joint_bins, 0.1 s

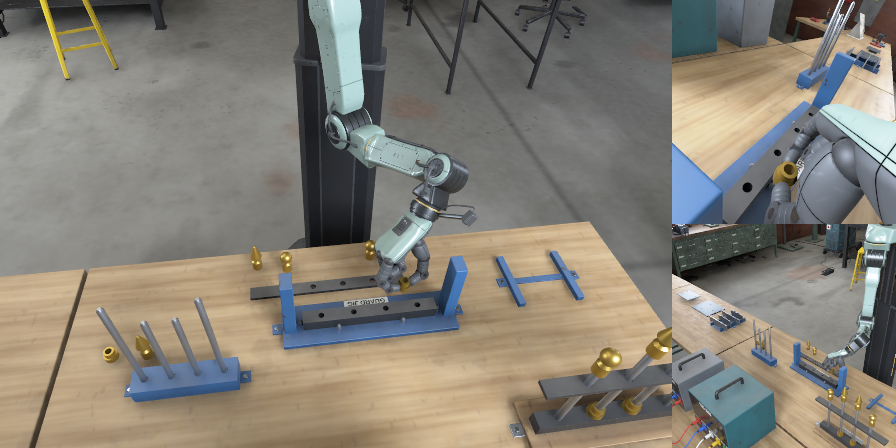R joints -43 6 103 -40 -98 99, 524 221 64, 27 17 -95, 50 -86 -1, 12, tips 22 35 129, 23 76 131, 8 54 76, -13 52 68. Torso joints 749. Camera 1143 149 881, -69 -9 -72, -13 99 1

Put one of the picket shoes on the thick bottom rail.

134 133 121 128 127 132 0 128 128 128 128 128 128 128 128 128 128 128 128 128
